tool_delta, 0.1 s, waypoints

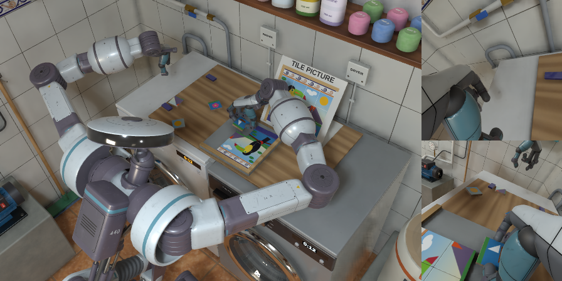R 28 1266 1271, -14 98 -14, -75 -1 67, 29, tips 25 24 134, 25 92 135, 9 55 79. L -302 1172 1575, 0 100 2, -5 2 -100, 37, tips 23 -18 142, 23 -98 144, 9 -54 93. Base. Camera 1314, -6 73 68, 100 8 0

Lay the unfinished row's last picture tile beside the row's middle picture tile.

R501499514500500500485t500507498i501493498m500500500 L500500500500500501499t500500500i500500500m500500500 B500500500
